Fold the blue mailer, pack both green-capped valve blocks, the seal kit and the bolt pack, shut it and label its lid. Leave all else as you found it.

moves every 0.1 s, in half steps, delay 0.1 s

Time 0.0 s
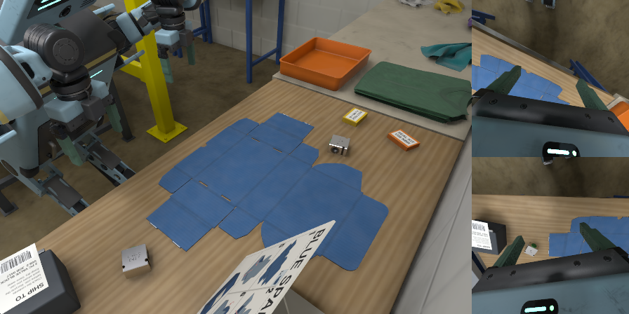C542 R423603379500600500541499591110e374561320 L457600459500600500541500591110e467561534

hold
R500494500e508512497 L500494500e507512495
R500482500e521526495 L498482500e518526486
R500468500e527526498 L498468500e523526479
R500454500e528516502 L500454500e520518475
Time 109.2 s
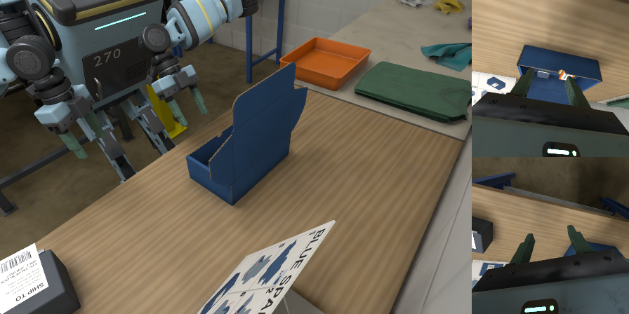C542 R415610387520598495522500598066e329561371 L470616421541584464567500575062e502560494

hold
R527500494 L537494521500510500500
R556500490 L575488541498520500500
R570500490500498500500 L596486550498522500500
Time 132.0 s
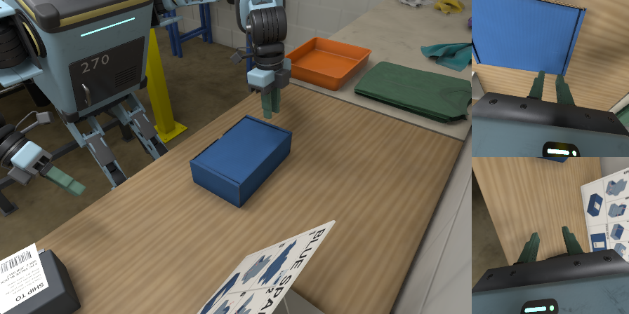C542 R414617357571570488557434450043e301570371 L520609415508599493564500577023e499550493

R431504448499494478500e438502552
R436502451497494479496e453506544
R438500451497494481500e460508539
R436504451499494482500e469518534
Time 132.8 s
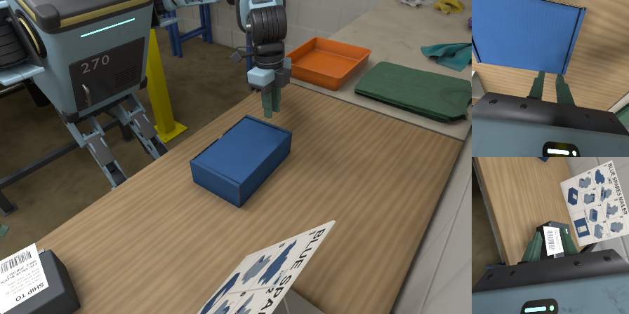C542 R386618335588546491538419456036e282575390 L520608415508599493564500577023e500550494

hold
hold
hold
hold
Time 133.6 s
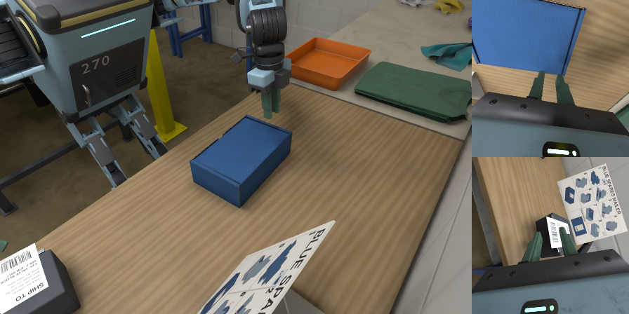C542 R384624331592538490532413461035e282580390 L520609415508599493564500577023e499550493

R537512479
R528502486500500500470
R515496492
R505492497
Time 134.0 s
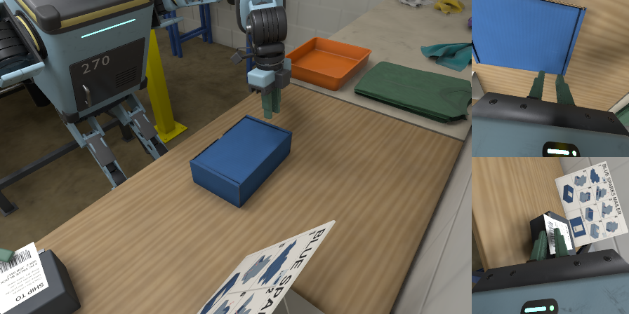C542 R391628326593536489530412463016e288580383 L520609415508599493564500577023e499550493

hold
hold
hold
R497474506
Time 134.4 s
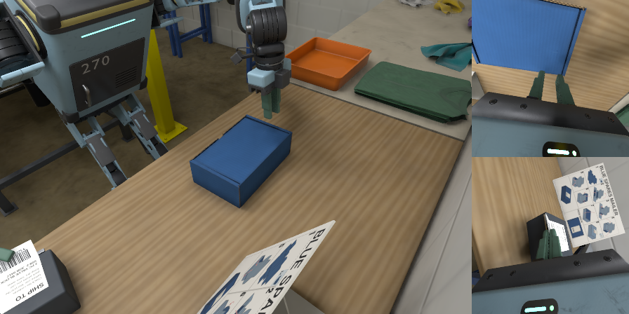C542 R392626326593535488529411464000e289580383 L520609415508599493564500577023e499550493

R497442510
R501424522
R512426530500500502500
R525434536
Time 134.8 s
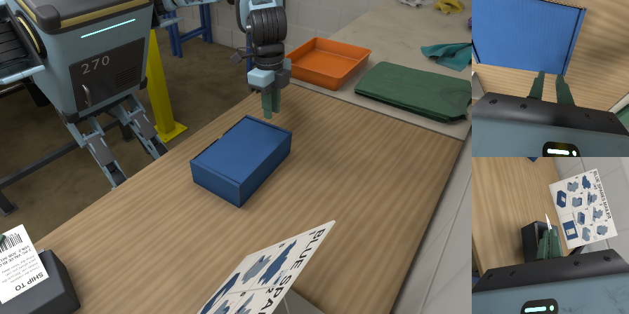C542 R392614329593536488529412464000e286578386 L520609415508599493564500577023e499550493

R531446539e493490507
R520466527
hold
hold
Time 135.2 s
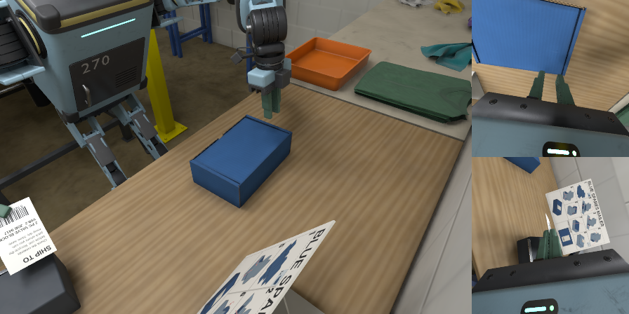C542 R397604336592536488530412464000e284575387 L520609415508599493564500577023e499550493

hold
hold
hold
R535500525500498500500
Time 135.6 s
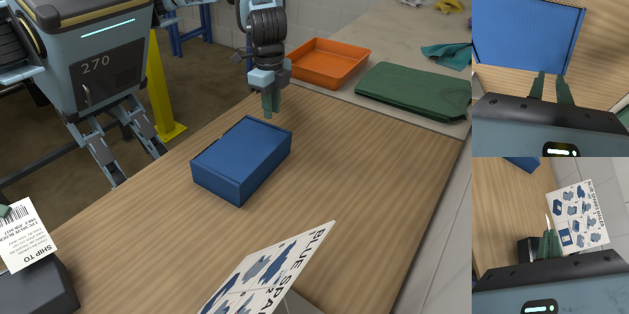C542 R397604335593536488530412464000e284575387 L520609415508599493564500577023e499550493

R572500550500496500500
R590498563500494500500
R584498560500494500500
R575498555500494500500
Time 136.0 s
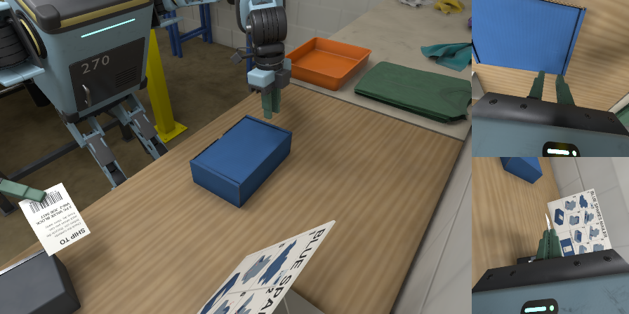C542 R411604346593536492531412465000e289572382 L520609415508599493564500577023e499550493

R566498548500494500500
R562500545500496500500
R563500543500496500500
R561498543500496500500
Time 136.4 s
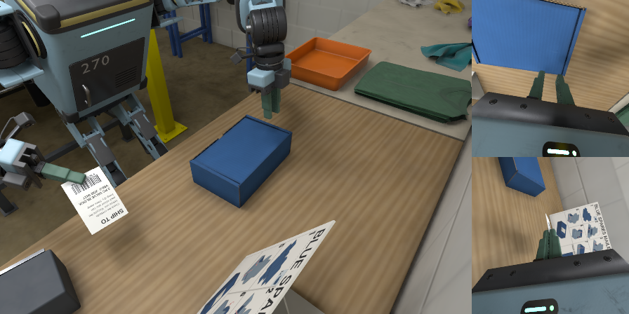C542 R426604356593536495532412466000e298571374 L520609415508599493564500577023e499550493

R566498546500496500500
R575500553500496500500
R583500558500494500500
R584498560500494500500
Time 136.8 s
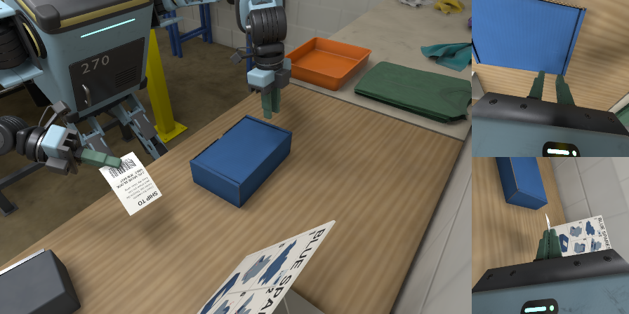C542 R441604367593536499534412467000e311572366 L520609415508599493564500577023e499550493

R584498560500494500500
R584498560500494500500
R584498560500494500500
R584498560498494500500
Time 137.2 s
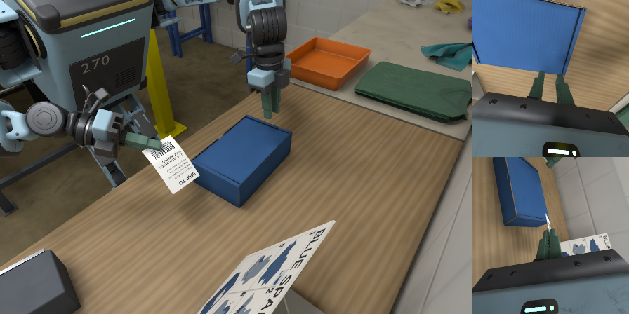C542 R457604379593536503535412469000e330578359 L520609415508599493564500577023e499550493

R584500560498494500500
R584500560500494500500
R584500560500494500500e604516511
R584498562500494500500e601508514
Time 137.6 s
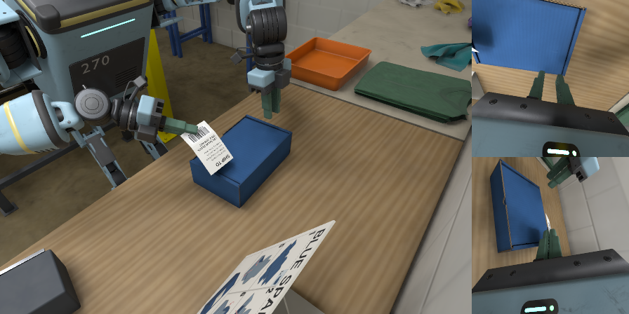C542 R478603394593536508537412471000e352584359 L520609415508599493564500577023e499550493

R575512555e588516520
R559540543500496500500
R532564531
R501574522
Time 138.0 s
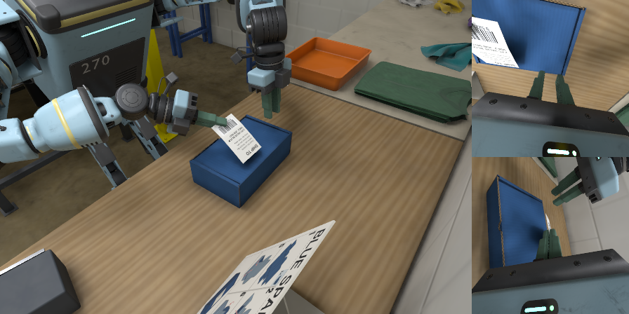C542 R492609405592536512538412472000e371588363 L520609415508599493564500577023e499550493

R484566516
R482552512e480552513
R489532507e486540512
R495514503
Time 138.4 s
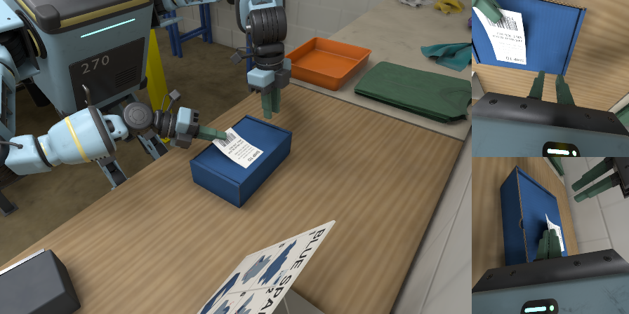C542 R490621408592536512538412472000e370600366 L520609415508599493564500577023e499550493

hold
hold
hold
L476516466502498500500
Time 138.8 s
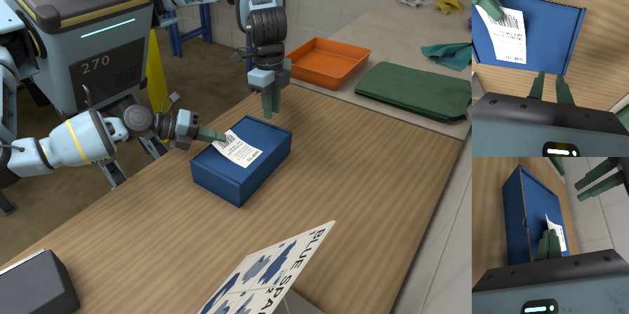C542 R490622408593536511538412472000e369602367 L520609415508599493564500577023e499550493

L453530433504494503503
L439538415503494505500
L447538420503494505500
L456546437502494502500
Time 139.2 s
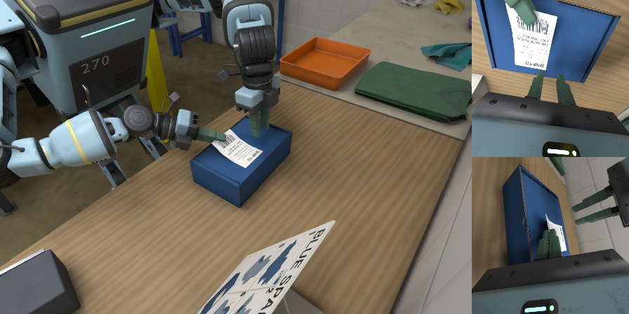C542 R490622408593536512538412472000e369602367 L511615401505600496561500579026e491555481

L468554455500496502500
L483552477500498500500
L495542493
L502522498
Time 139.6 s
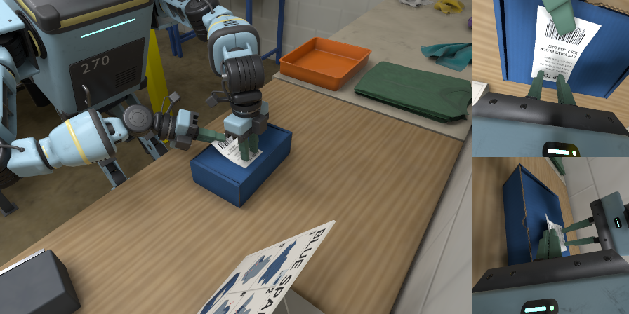C542 R490622408593536511538412472000e369602367 L505626393504600497559500581026e479566468

hold
hold
R500502502500500500513
hold
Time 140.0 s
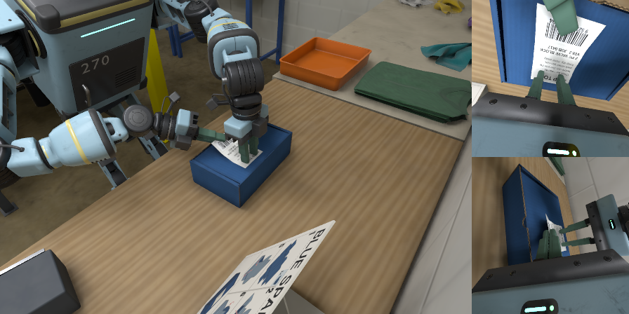C542 R490622408593536511538412472000e369602367 L505627393504600497559500581026e478567468

hold
R500500498
R494500499
R464494501e464514497
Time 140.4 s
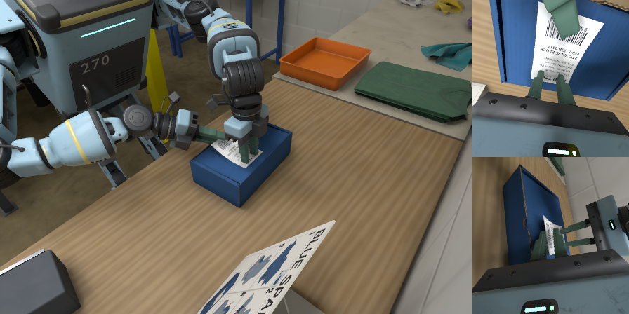C542 R489622408593536511538412472013e369603367 L505627393504600497559500581026e478567468

R431488500e438516493
R423488485
R439490463e428488484
R472496442e447484489
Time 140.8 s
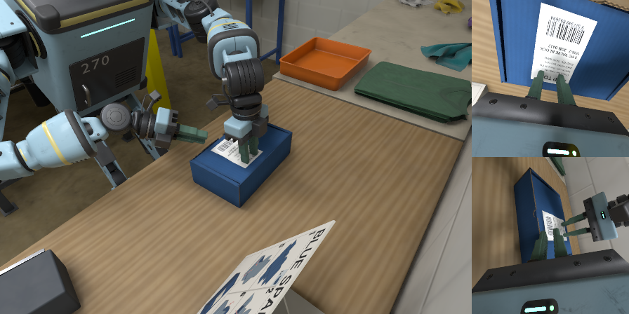C542 R478620407593536511538412472013e358604365 L505627393504600497559500581026e478567468

R502508432e475478490
R526518443e505484495
R537528465e524500501
R526532486
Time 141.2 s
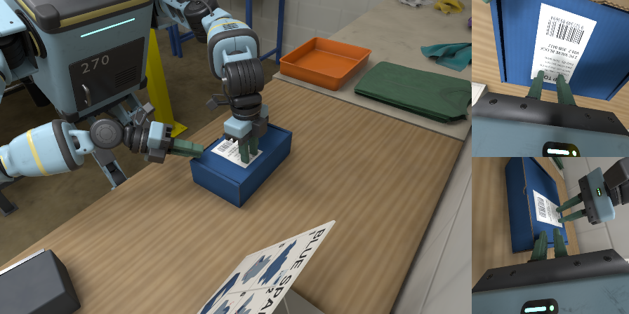C542 R477622394593536511538412472013e352601363 L505627393504600497559500581026e478567468

R511532495
R502528498500500502500 L500508500
hold
hold
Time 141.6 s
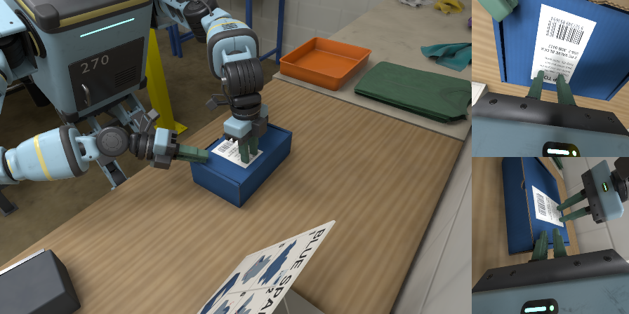C542 R479624393593534512536411472011e354602364 L505627393505600496559500581026e478567468

L487508508
L473508518500500498500
L466508528
L459508533500502500500
